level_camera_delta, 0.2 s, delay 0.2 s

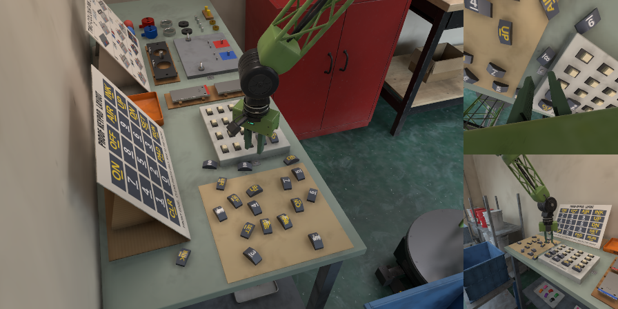R 58 696 721, 0 100 0, -86 0 51, 26. Base. Camera 1613, 0 70 71, 100 0 0

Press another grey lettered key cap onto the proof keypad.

R496500415499563501500 B500500500
